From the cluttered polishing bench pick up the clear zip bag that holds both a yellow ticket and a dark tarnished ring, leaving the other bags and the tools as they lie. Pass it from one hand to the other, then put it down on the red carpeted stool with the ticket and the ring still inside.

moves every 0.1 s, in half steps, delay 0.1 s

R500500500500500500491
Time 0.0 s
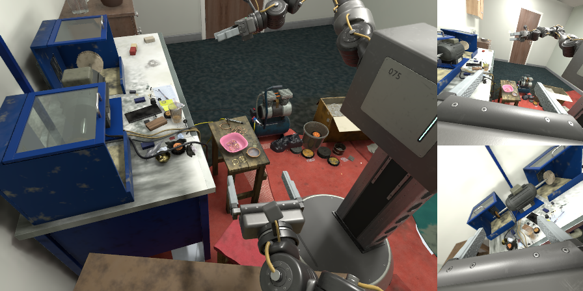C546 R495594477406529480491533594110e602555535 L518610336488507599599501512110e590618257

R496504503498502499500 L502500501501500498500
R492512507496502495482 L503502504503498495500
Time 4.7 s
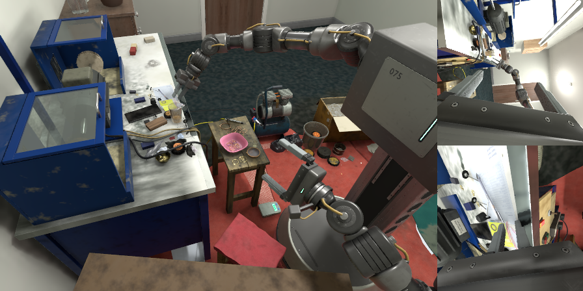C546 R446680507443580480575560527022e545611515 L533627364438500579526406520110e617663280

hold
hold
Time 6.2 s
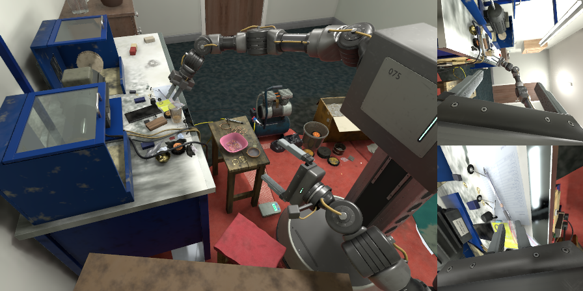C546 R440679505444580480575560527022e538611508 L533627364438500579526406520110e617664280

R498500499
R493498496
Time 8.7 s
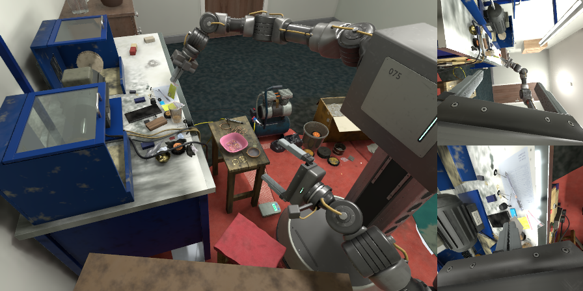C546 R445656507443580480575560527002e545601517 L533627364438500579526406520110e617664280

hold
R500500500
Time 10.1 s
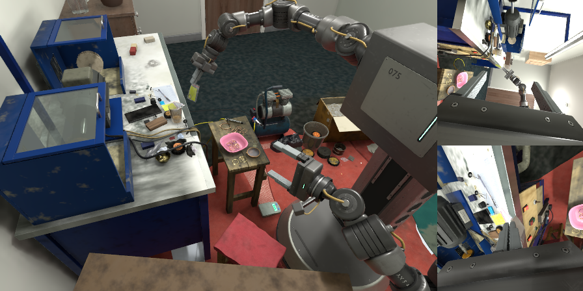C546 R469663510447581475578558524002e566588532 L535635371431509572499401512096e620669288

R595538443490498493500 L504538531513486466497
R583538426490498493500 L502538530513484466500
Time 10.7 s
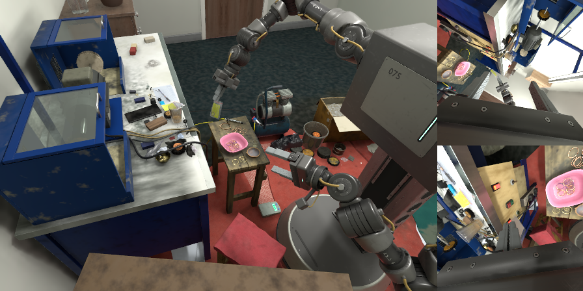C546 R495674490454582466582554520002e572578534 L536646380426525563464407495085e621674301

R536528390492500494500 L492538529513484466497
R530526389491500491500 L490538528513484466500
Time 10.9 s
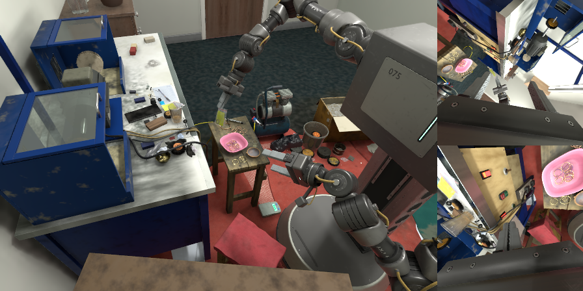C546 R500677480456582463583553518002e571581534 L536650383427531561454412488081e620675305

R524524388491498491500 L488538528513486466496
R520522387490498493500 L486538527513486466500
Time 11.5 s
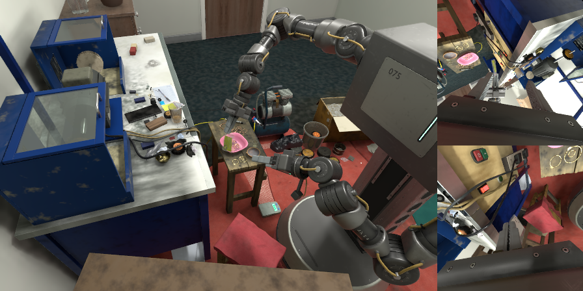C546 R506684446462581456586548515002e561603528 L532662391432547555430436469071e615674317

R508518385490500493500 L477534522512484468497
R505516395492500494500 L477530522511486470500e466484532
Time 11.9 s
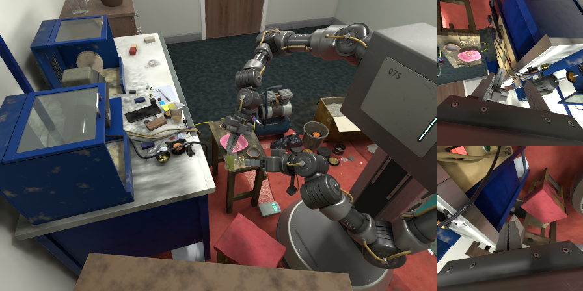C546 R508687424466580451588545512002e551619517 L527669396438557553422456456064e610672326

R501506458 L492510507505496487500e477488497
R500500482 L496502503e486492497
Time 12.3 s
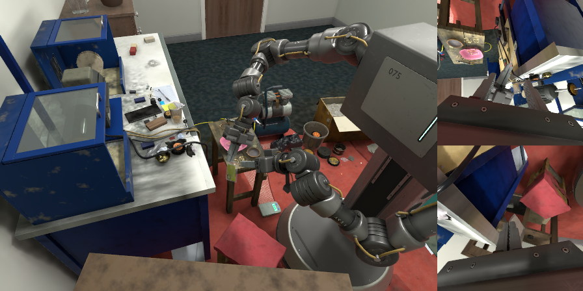C546 R508689414468580449589544512002e547625510 L525671398442561554420466452060e605669326

hold
hold
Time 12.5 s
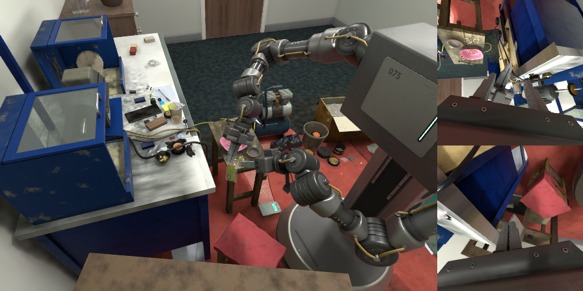C546 R508689414468580449589544512002e547625510 L525671398442561554419466452060e604669326

L500500500
hold
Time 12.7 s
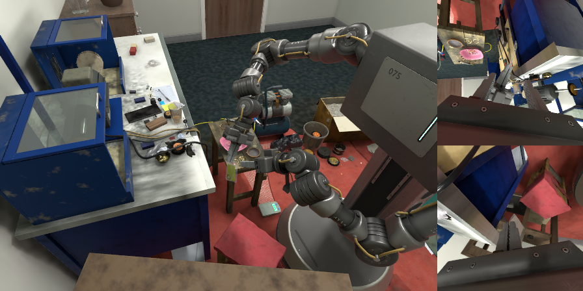C546 R508689414468580449589544512002e547625510 L525671398442561553419466452060e604669326

hold
L500500500500498500500
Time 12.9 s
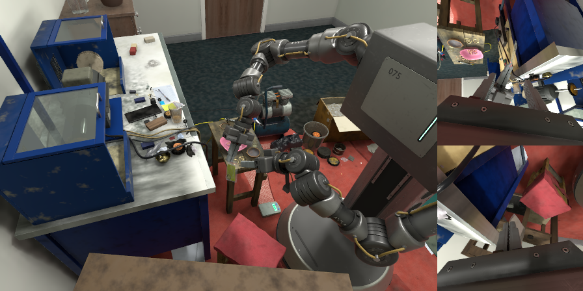C546 R508689414468580449589544512002e547625510 L525671398442561554420465452060e604669326

hold
hold
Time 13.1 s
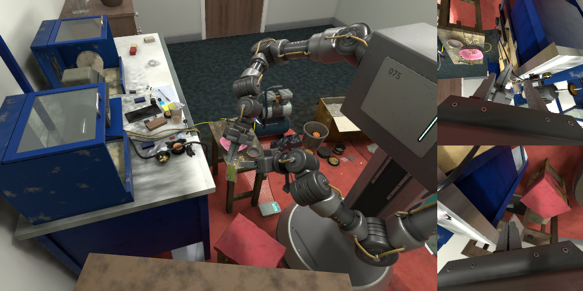C546 R508689414468580449589544512002e547625510 L525671398441561553420465451060e604669326

hold
hold
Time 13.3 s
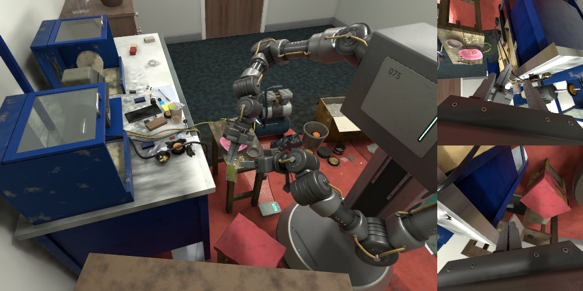C546 R508689414468580449589544512002e547625510 L525671398441561553420465451060e605669326

L496504503500500500494
L489512508500500500488
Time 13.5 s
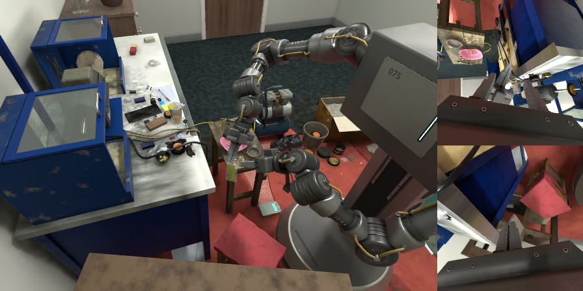C546 R508689414468580449589544512002e547625510 L525671398441561553420465451060e605669326

L476524519502500501500
L467534528502500501482
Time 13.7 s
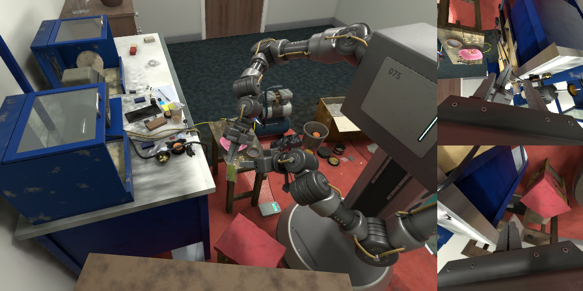C546 R508689414468580449589544512002e547625510 L524672398441561553420465451060e604669326

L463540533
L465540534502500501483
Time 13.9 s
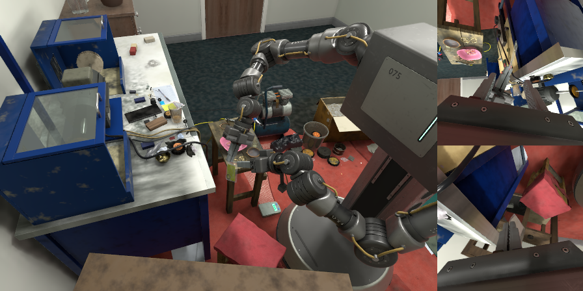C546 R508689414468580449589544512002e547625510 L521676401441561553420466451053e604669325

L467536530
L471530526499500502494
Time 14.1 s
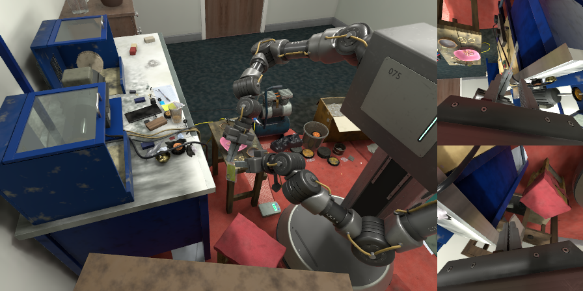C546 R508689414468580449589544512002e547625510 L517680405441561554420466451036e602668326

L479520519
L488512514500500500500
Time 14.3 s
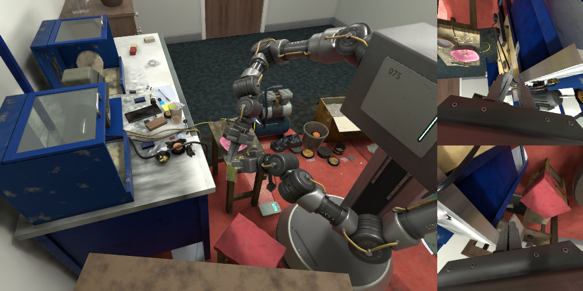C546 R508689414468580449589544512002e547625510 L514683407441560554420466451030e600667327

L495504506
L499502502
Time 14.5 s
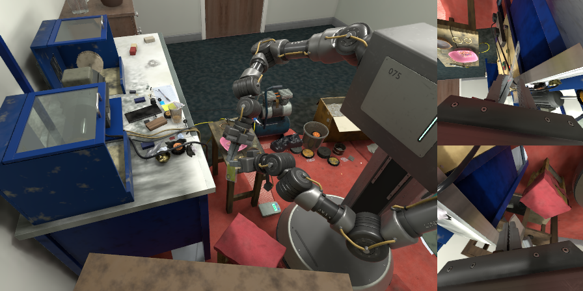C546 R508689414468580449589544512002e547625510 L512684409441560553420465451030e599666328

hold
L500500500500500500470
L500500500
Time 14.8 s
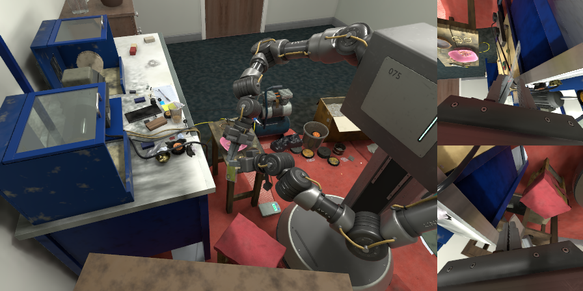C546 R508689414468580449589544512002e547625510 L512685409441560554420466451030e599666328

hold
hold
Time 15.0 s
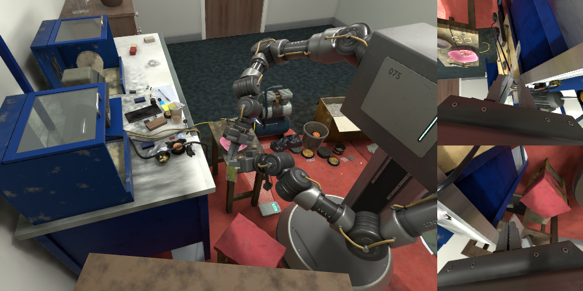C546 R508689414468580449589544512002e547625510 L512685409441560554420466451026e599666328

hold
hold
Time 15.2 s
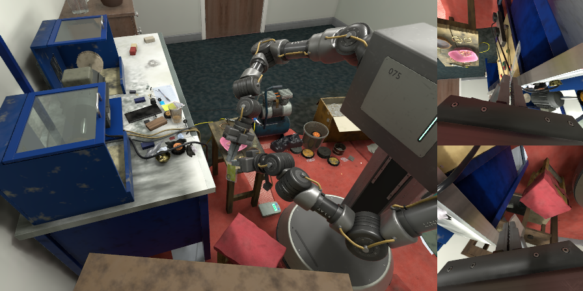C546 R508689414468580449589544512002e547625510 L512685409441560554420466451002e599666328

hold
hold
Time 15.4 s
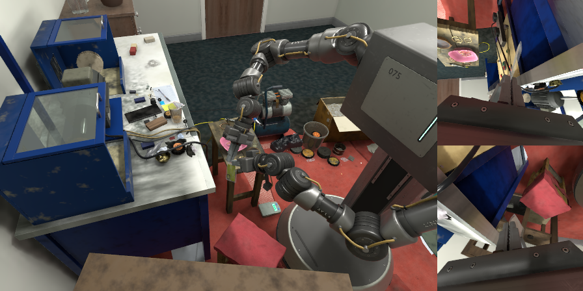C546 R508689414468580449589544512002e547625510 L512685409441560554420466451001e599666328

hold
R500500500500500500529
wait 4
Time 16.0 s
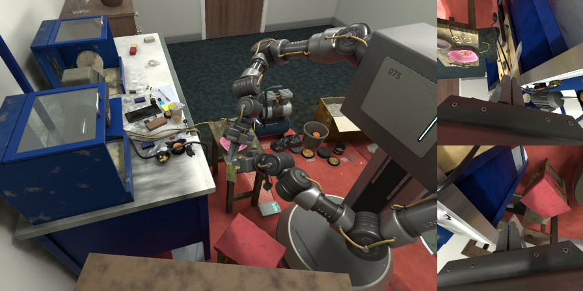C546 R508689414468580449589544512002e547625510 L512685409441560554420466451001e599666328

hold
hold
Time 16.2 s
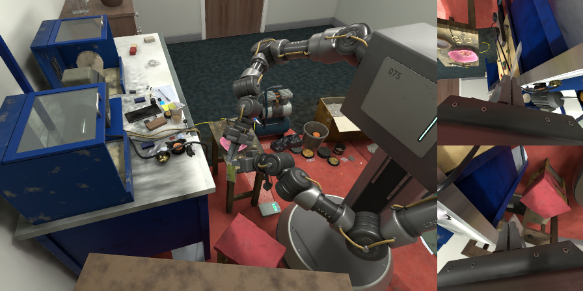C546 R508689414468580449589544512009e547625510 L512685409441560554420466451001e599666328

hold
hold
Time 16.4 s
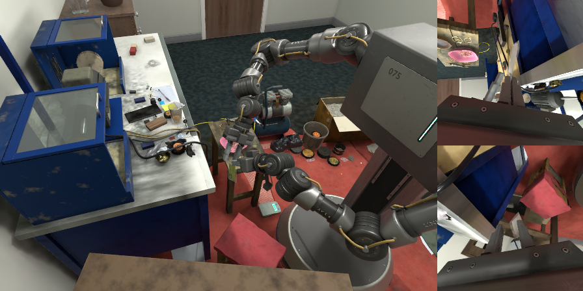C546 R508689414468580449589544512031e547625510 L512685409441560554420466451001e599666328

hold
R504496502 L502502496499500502500
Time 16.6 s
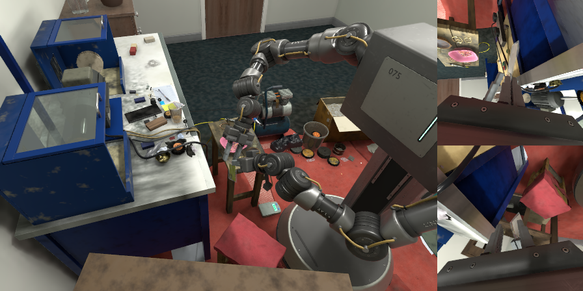C546 R508689414468580449589544512031e547625510 L512685409441560554420466451001e599666328

R505488507 L505506491498502504500
R510474516 L513516480495504506500
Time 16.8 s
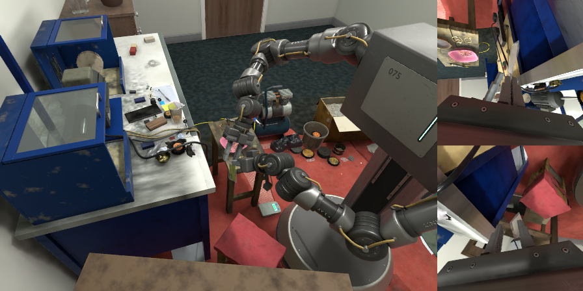C546 R508689414468580449589543512031e547625510 L512685409441560554420465451001e599666328

R516458526 L519526467493506510500
R522448532 L527540451488506514500
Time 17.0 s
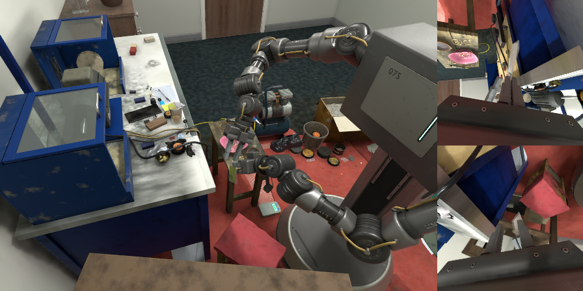C546 R509686416468580449589544512031e547623511 L513686407441560553420463453001e600667326

R524444537 L535552437485508519500
R521446533 L541562429482510522500
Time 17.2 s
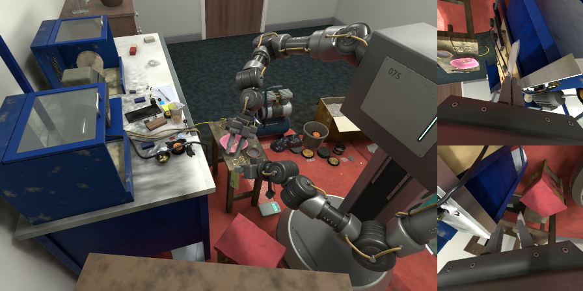C546 R511681419468580449589544512031e549618515 L516690403439560552421458456001e603669321

R520450531 L544570428481512524500
R515462523 L541572433481512524500
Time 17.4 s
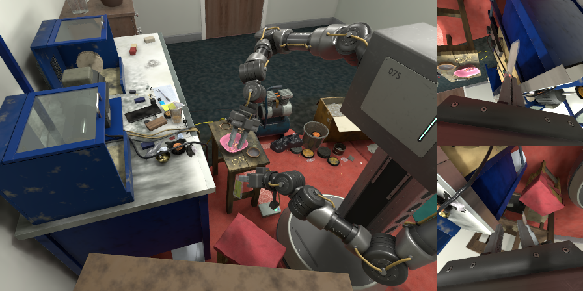C546 R513676423467580449589544512031e550613518 L520696396436558551423449461001e608671313

R511474517 L541578438481512524500
R504486509 L539580441481512524500
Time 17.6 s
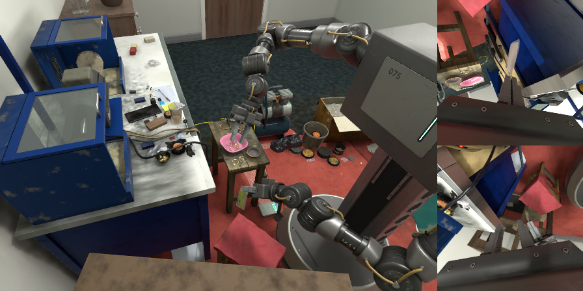C546 R515672425467580449589544511031e552609521 L524703389434556550426441468001e614672305

L539584446481512524500
R500498500 L540586453481512524500
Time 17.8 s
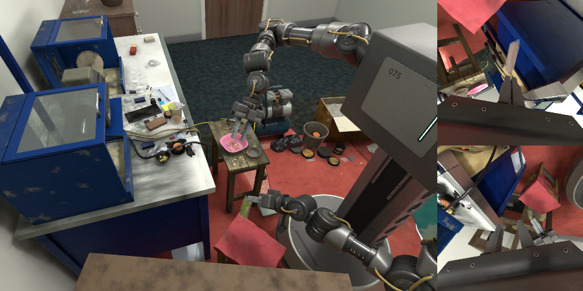C546 R516670426468580449589544512031e553608522 L528711383432554549430433475001e619673300

L542590459481510524500
L543588461481510524500
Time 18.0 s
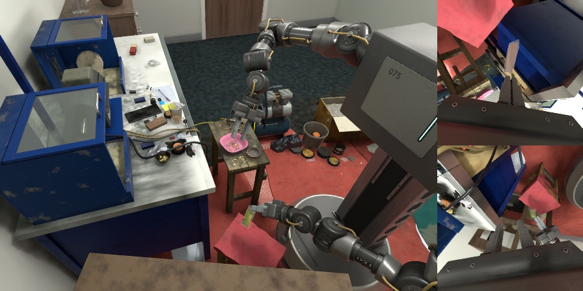C546 R516670426468580449589544512031e553607522 L532719378429551549435426483001e624673297

L543590464481512524500
L545588465481512524500
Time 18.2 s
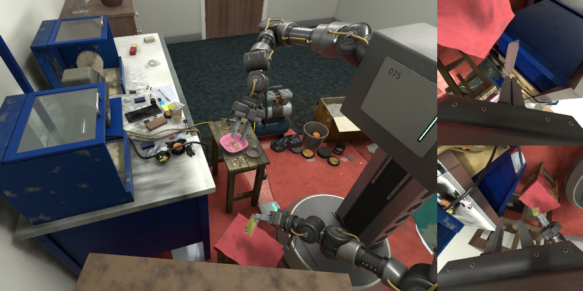C546 R516670426468580449589544512031e553607522 L536728375427549548441420490001e628674297

L547588466482510522500
L549588467482510522500
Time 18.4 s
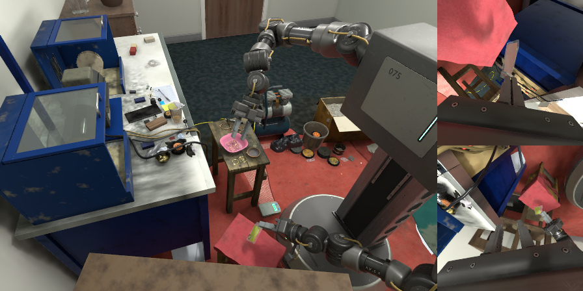C546 R516670426468580449589544512031e553607522 L540737371425545548447415498001e631675297

L551586468479512523500
L547578470482510522500
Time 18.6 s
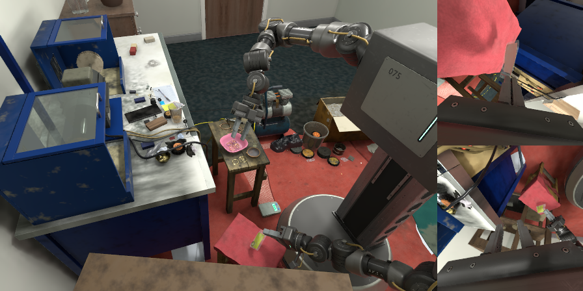C546 R516670426468580449589544512031e553607522 L545746367423543548454411505001e633676300

L541564474485508517500
L531548480489506512500
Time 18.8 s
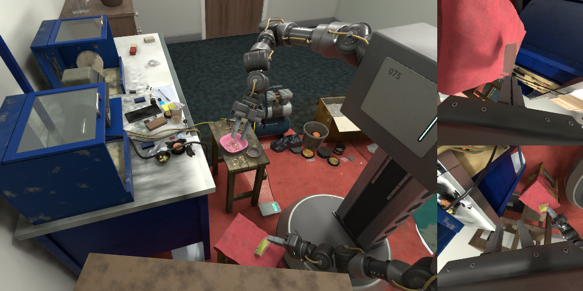C546 R516670426468580449589544512031e553607522 L550754364422540548462409513001e635678304

L519530485494504508500
L510516494495502504500
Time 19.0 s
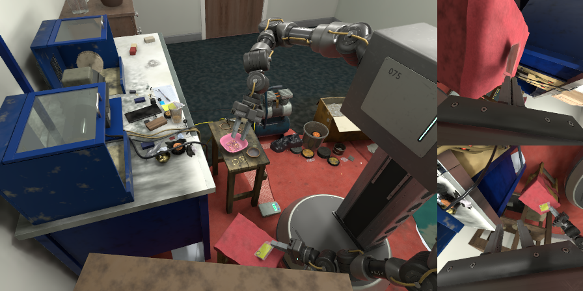C546 R516670426468580449589544512031e553607522 L554759362421538549466408518001e635678308

hold
L500500500
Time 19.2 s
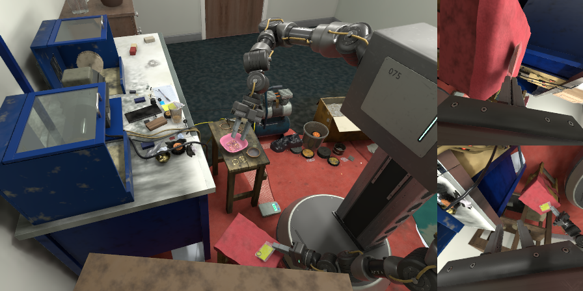C546 R516670426468580449589544512031e553607522 L555761361421537549468407519001e635679310

hold
hold
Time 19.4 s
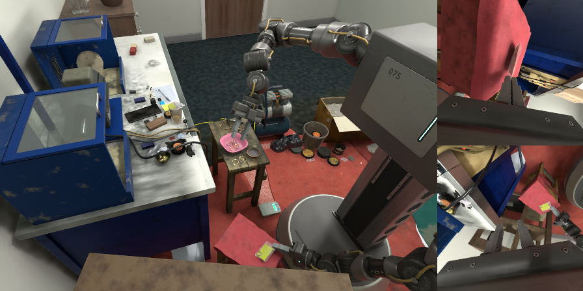C546 R516670426468580449589544512031e553607522 L555761361421538549468407520001e635679310

L500500500
L500502500
L497506501
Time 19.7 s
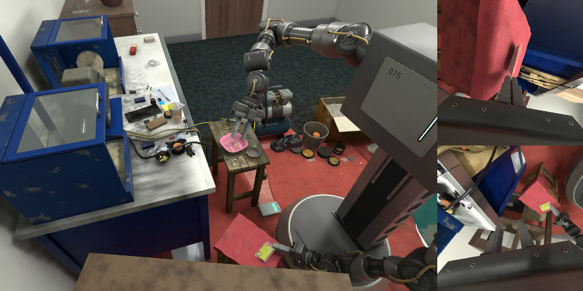C546 R516670426468580449589544512031e553607522 L555762361421537549468407520001e635679310

L496510503
L494512503
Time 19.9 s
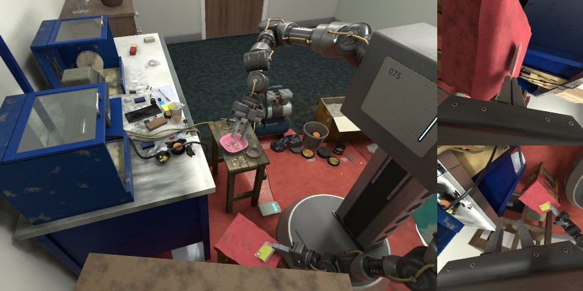C546 R516670426468580449589544512031e553607522 L555762361421537549468407520001e635679310

L496512503
L495512502
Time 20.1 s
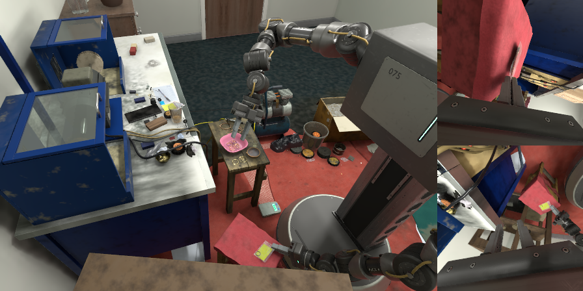C546 R516670426468580449589544512031e553607522 L554764362421537549468407520001e634679313

L496512503
L500500500
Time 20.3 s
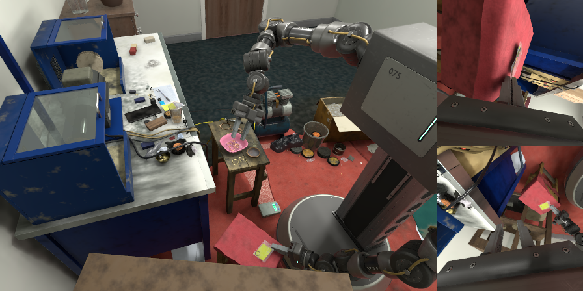C546 R516670426468580449589544512031e553607522 L554764362421537549469407519001e633679315

L497500501
hold
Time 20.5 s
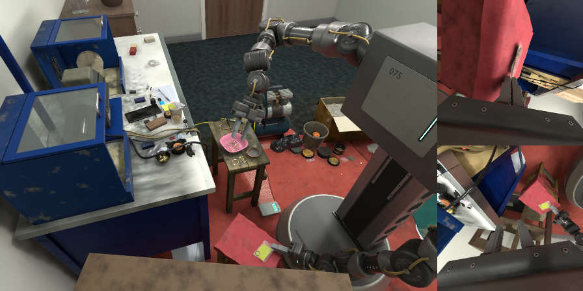C546 R516670426468580449589544512031e553607522 L554764362421537549468407520001e633679315

hold
hold
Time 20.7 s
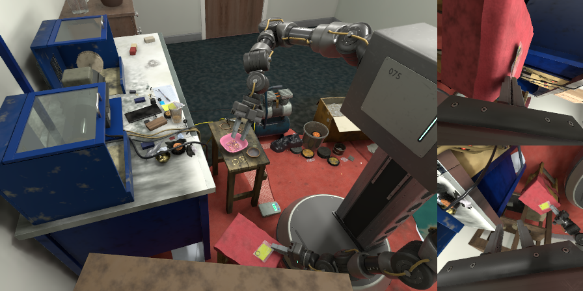C546 R516670426468580449589544512031e553608522 L554764362421538549468407520001e633679314

hold
L495494502
L495490502500500500512
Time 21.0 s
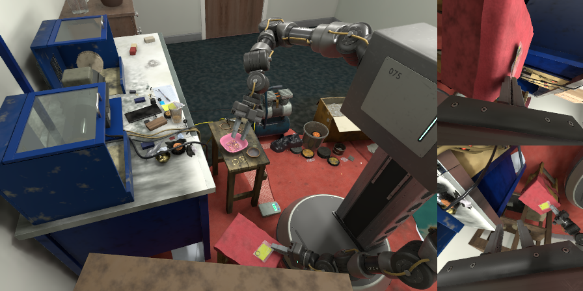C546 R516670426468580449589544512031e553607522 L554764362421538549468407520001e633679314

L497490501
hold
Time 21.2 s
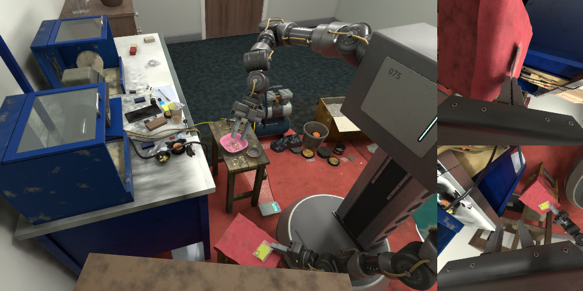C546 R516670426468580449589544512031e553607522 L553763362421538549468407520005e633679313

hold
L503500499
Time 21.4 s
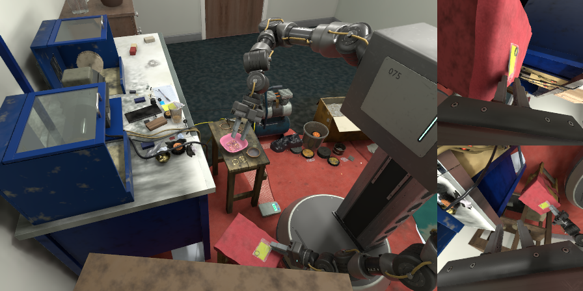C546 R516670426468580449589544512031e553607522 L553763362421538549468407520013e634679312

L509498496
L517496489
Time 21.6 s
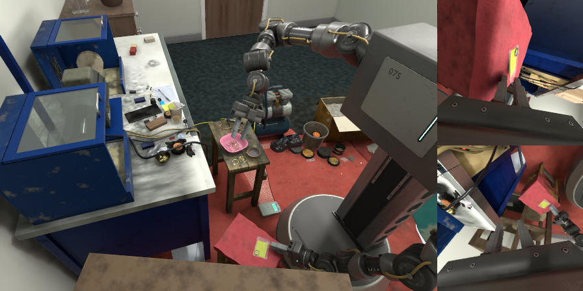C546 R516670426468580449589544512031e553607522 L553763362421538549468407520013e634679312

L531492480
L542490472502500501510
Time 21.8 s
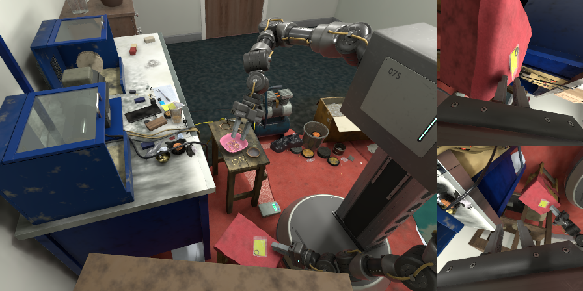C546 R516670426468580449589544512031e553607522 L555762361421538549468407520013e635679310

L553482467
L559474465
